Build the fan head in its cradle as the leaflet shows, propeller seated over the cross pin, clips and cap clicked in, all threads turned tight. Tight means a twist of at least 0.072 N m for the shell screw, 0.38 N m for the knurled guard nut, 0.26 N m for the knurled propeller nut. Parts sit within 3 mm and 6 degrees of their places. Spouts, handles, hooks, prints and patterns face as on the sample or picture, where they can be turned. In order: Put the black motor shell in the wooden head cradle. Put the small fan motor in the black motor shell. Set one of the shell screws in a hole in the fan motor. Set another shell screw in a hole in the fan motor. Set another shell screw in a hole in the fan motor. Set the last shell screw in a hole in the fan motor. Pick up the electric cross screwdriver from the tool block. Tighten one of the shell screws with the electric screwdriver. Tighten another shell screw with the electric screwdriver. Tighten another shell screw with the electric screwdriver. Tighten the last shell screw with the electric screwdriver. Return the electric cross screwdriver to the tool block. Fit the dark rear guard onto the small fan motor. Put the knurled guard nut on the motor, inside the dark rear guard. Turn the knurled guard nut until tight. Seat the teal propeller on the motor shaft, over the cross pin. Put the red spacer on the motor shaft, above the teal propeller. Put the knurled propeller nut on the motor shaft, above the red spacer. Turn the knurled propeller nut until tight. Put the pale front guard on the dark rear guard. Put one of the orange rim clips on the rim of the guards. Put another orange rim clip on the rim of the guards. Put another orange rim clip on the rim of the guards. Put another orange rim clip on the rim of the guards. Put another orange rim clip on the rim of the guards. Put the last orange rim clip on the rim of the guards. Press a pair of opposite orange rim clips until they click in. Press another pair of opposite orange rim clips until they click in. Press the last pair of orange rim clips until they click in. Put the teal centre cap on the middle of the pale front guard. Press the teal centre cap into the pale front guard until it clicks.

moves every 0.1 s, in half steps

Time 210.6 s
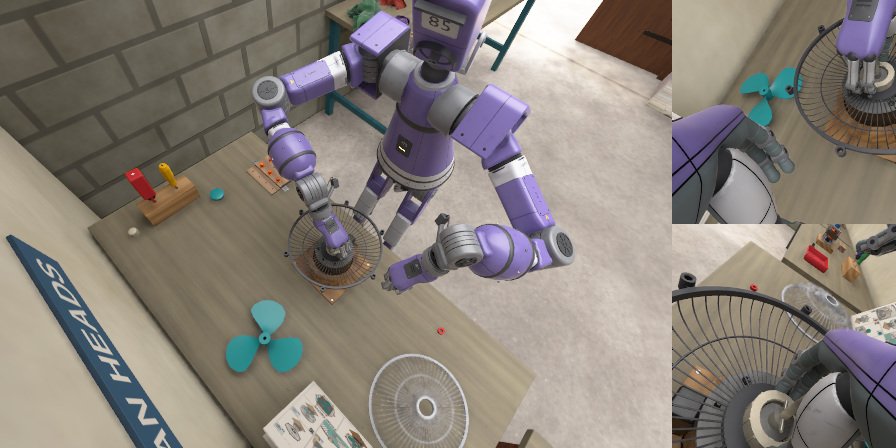C559 R515721359500600501557501418045t514516624i524577625m506576625r490541558e465654440 L557689320525597506595475519045t515484624i524423626m506423626r490460566e636662332

R503502504500580500500
R503502504500592500500
R502502502500604500500t505525495r500502499
R502502502498610502500
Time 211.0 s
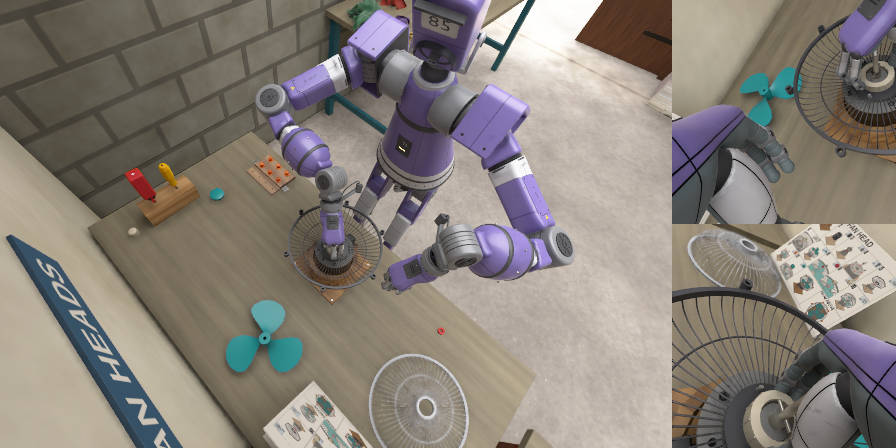C559 R515721360501600501497501400045t514516624i524577625m506576625r490542556e467664442 L556689320525597506595474519045t515484624i524423626m506423626r490460566e636662332

R502502502500612502500
R504502501500610500500e561556434
R504502501500604500500
R504500501500570502500
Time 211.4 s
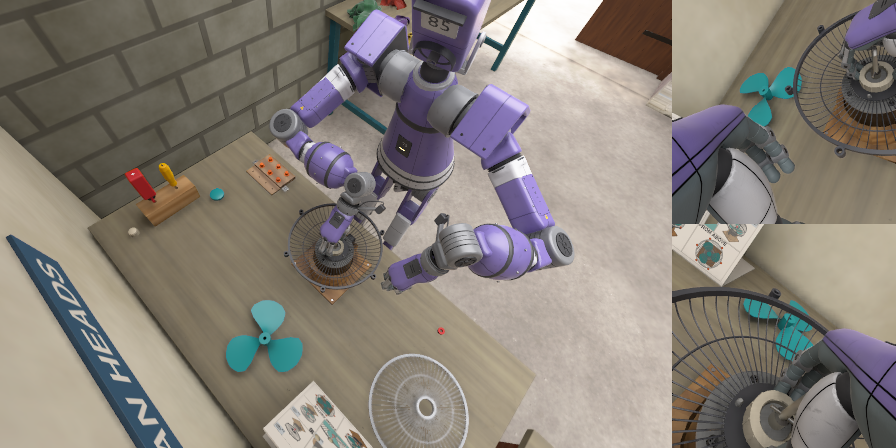C559 R515722360501600500428501430045t514516624i524577625m506575625r490544555e479676431 L556689320525597506595474519045t515484624i524423626m506423626r490460566e636662332

hold
hold
hold
R504500499500502500500t502513498i499493499m500494498
